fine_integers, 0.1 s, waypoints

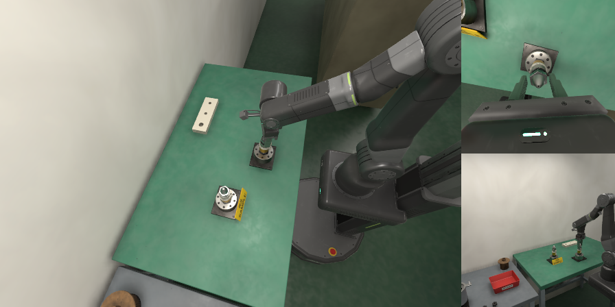R 433 -28 1000, 0 0 -100, 31 -95 0, 46. Base. Camera 416 417 1683, 17 -45 -88, -96 -26 -6
43261,-2831,100020,-31004,-4988,-9,4605,0,0,0

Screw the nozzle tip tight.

43284,-2842,100033,-30376,-7933,-46,4605,20,-56,1
